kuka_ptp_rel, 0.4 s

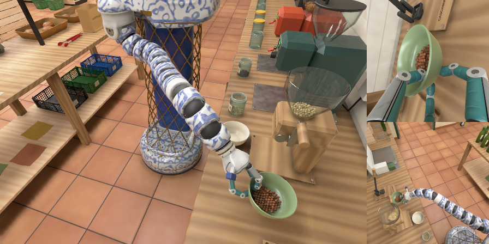R joints -74 30 20 4 29 -20 144, 758 614 75, 31 74 -60, -24 -55 -80, 25, tips 0 6 132, 21 19 134, -20 19 134. Torso joints 375. Camera 1120 497 672, -68 -23 -69, -30 95 -2

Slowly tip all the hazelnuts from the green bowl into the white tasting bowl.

PTP_REL {A1 -0.49, A2 0.03, A3 0.36, A4 0.16, A5 0.51, A6 -0.05, A7 0.04}
GRIP(27.7)
SET_thumb({thumb_x 0.0, thumb_y 1.5, thumb_z 0.1})
SET_index({index_x -0.7, index_y -0.9, index_z -0.8})
